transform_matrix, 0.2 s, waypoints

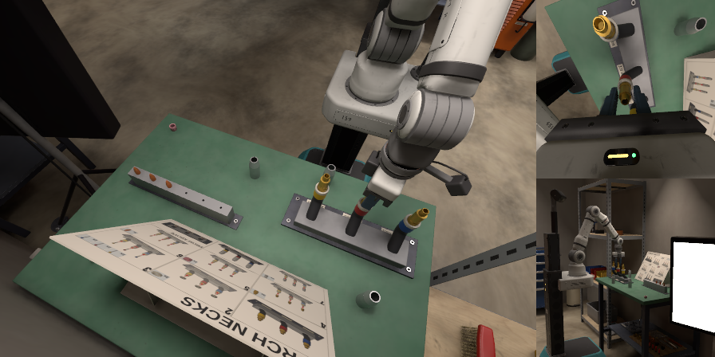R 485 55 151, -1 -1 -100, 98 -21 -1, 28. Base. Camera 795 -57 609, -50 -19 -84, -38 93 1
matrix: 0.205 0.979 -0.007 0.485 0.979 -0.205 -0.005 0.055 -0.007 -0.006 -1.000 0.151; gripper: 0.028
base: 0.000 0.000 0.000

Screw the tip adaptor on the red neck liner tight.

matrix: -0.290 0.957 -0.001 0.485 0.957 0.290 0.000 0.054 0.001 -0.001 -1.000 0.152
